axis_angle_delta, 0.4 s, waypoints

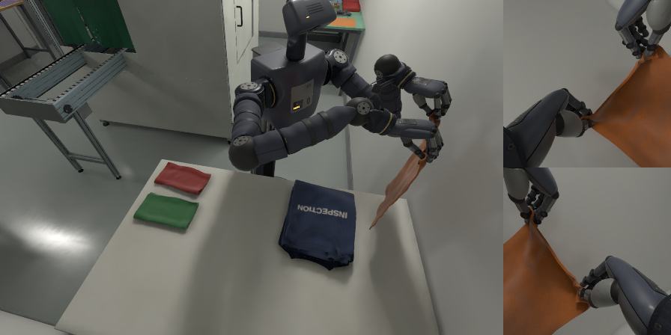R 613 -31 1301, 60 23 -77, 55 58 60, 0, tips 18 39 125, 21 55 127, 3 52 126, -13 47 122, -28 49 109. L 543 153 1300, 60 22 -77, -79 6 -61, 0, tips 15 -45 124, 23 -54 127, 3 -47 125, -13 -47 121, -28 -49 109. Base. Camera 712 -673 1767, -54 38 -75, 58 81 -1

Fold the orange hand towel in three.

right position: 0.0 -0.2 0.1; rotation: -0.63 -0.20 -0.75 0.2; thumb: 0.1 3.4 -1.8; index: -0.2 -2.4 -1.1; middle: 0.1 -1.0 -0.6; ring: 0.0 0.1 0.0; little: 0.0 0.0 0.0
left position: -0.1 0.1 0.1; rotation: 0.63 0.73 -0.26 0.3; thumb: 0.4 -3.2 -1.8; index: -0.4 2.2 -1.0; middle: 0.3 1.0 -0.5; ring: 0.0 0.0 0.0; little: 0.0 -0.1 0.0
base: 0.0 0.0 0.1
